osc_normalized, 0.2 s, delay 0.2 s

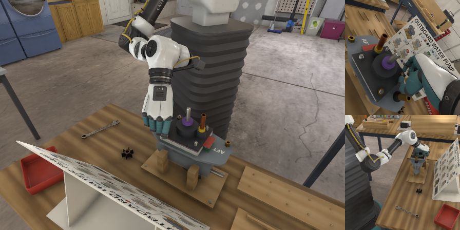R 428 -450 192, 0 0 -100, 88 -48 0, 5, tips 18 32 106, 18 61 108, 6 44 72, -10 40 64, -21 39 57. Base. Camera 797 -609 562, -71 35 -61, 44 90 1

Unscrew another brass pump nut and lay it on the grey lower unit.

[0.001, 0.010, 0.001, -0.001, -0.002, -0.210, 1.00, -0.004, 0.017, 0.001, 0.004, -0.016, 0.000, 0.000, 0.000, 0.009, 0.000, 0.000, 0.006, -0.001, 0.000, 0.006, 0.000, 0.000, 0.000]
